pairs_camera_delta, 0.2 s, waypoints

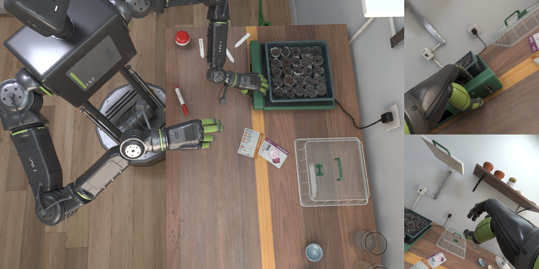R 28 -16 835, 71 -2 70, 69 -20 -70, 30, tips 15 24 124, 23 69 125, 6 70 125, -10 40 66, -21 39 60. L 238 -178 1264, 47 23 85, -88 6 47, 40, tips 24 -14 124, 21 -69 125, 4 -69 124, -12 -70 121, -27 -77 109. Camera 1228, 0 -22 -98

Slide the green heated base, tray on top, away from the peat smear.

R: position x=+0 y=-3 z=+0 rotation rx=-0.1 ry=+0.1 rz=+0.0 grip=-1 thumb thumb_x=+0 thumb_y=+0 thumb_z=+0 index index_x=-1 index_y=+0 index_z=+0 middle middle_x=+0 middle_y=+0 middle_z=+0 ring ring_x=+0 ring_y=+0 ring_z=+0 little little_x=+0 little_y=+0 little_z=+0 | L: position x=+28 y=-47 z=+11 rotation rx=+0.7 ry=+2.2 rz=+1.8 grip=-15 thumb thumb_x=-3 thumb_y=-44 thumb_z=-15 index index_x=-1 index_y=+16 index_z=-5 middle middle_x=+0 middle_y=+7 middle_z=-2 ring ring_x=+0 ring_y=+3 ring_z=+0 little little_x=+0 little_y=+1 little_z=+0
